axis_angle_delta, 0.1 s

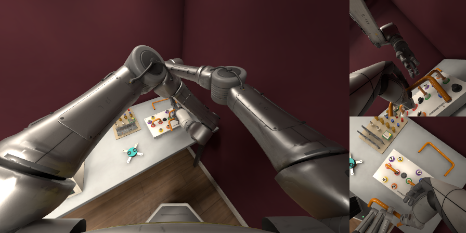R 665 -27 968, -73 -34 -59, 48 36 -80, 29, tips 15 28 135, 25 73 136, 7 73 135, -11 44 71. L 605 -18 934, 48 36 -80, -73 -35 -59, 0, tips 18 -41 122, 19 -63 123, 7 -48 68, -11 -46 60. Base. Camera 137 -1 1456, 68 0 -74, -1 -100 0

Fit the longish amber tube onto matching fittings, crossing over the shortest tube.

right position: 0.0 0.0 0.0; gripper: 2.9; thumb: 0.0 0.0 0.0; index: 0.0 0.0 0.0; middle: 0.0 0.0 0.0; ring: 0.0 0.0 0.0
left position: 0.0 0.0 0.0; thumb: 0.1 -1.1 -0.5; index: 0.2 1.1 -0.5; middle: 0.0 0.0 0.0; ring: 0.0 0.0 0.0
base: 0.0 0.0 0.0
